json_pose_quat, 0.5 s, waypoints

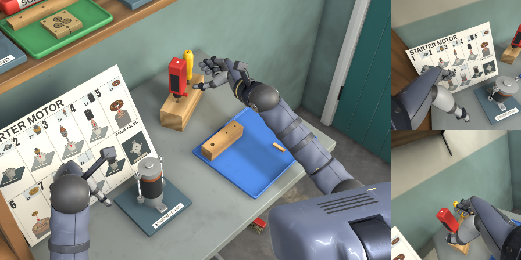R 778 -210 226, 65 63 -43, 72 -69 8, 62, tips 15 8 125, 21 85 125, 4 85 125, -12 86 122, -28 88 109. L 595 182 208, 9 -38 -92, -97 -24 0, 96, tips 15 12 123, 21 -106 124, 4 -106 125, -13 -107 122, -28 -104 102. Base. Camera -82 304 1145, 57 -33 -75, -49 -87 1
{"right": {"position": [0.778, -0.210, 0.226], "rotation": [0.180, -0.768, -0.353, -0.503], "gripper": 0.062, "thumb": [0.015, 0.008, 0.125], "index": [0.021, 0.085, 0.125], "middle": [0.004, 0.085, 0.125], "ring": [-0.012, 0.086, 0.122], "little": [-0.028, 0.088, 0.109]}, "left": {"position": [0.595, 0.182, 0.208], "rotation": [0.123, 0.771, -0.604, 0.158], "gripper": 0.096, "thumb": [0.015, 0.012, 0.123], "index": [0.021, -0.106, 0.124], "middle": [0.004, -0.106, 0.125], "ring": [-0.013, -0.107, 0.122], "little": [-0.028, -0.104, 0.102]}, "base": [0.000, 0.000, 0.000]}

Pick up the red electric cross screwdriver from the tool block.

{"right": {"position": [0.818, -0.213, 0.195], "rotation": [0.195, -0.776, -0.278, -0.531], "index": [0.021, 0.086, 0.126], "ring": [-0.013, 0.086, 0.122], "little": [-0.028, 0.088, 0.110]}}
